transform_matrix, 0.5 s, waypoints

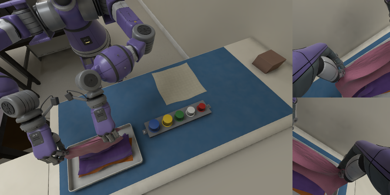R 648 -170 161, 7 3 -100, 100 -1 7, 0, tips 10 43 122, 19 53 126, 4 59 124, -13 50 121. L 647 3 161, 7 0 -100, -100 0 -7, 0, tips 17 -50 121, 21 -63 125, 4 -59 124, -12 -58 122. Base. Camera 867 122 674, -53 12 -84, 35 93 -9
right matrix: 0.004 0.997 0.072 0.648 1.000 -0.006 0.031 -0.170 0.031 0.071 -0.997 0.161; gripper: 0.000; thumb: 0.010 0.043 0.122; index: 0.019 0.053 0.126; middle: 0.004 0.059 0.124; ring: -0.013 0.050 0.121
left matrix: 0.001 -0.997 0.073 0.647 -1.000 -0.001 0.002 0.003 -0.002 -0.073 -0.997 0.161; gripper: 0.000; thumb: 0.017 -0.050 0.121; index: 0.021 -0.063 0.125; middle: 0.004 -0.059 0.124; ring: -0.012 -0.058 0.122
base: 0.000 0.000 0.000

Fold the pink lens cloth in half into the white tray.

right matrix: -0.003 0.998 0.061 0.603 1.000 0.002 0.030 -0.171 0.030 0.061 -0.998 0.160; thumb: 0.018 0.064 0.113; index: 0.020 0.035 0.118; middle: 0.004 0.055 0.122
left matrix: 0.002 -0.998 0.062 0.603 -1.000 -0.002 0.000 0.003 0.000 -0.062 -0.998 0.160; thumb: 0.018 -0.063 0.114; index: 0.020 -0.049 0.120; middle: 0.004 -0.056 0.122
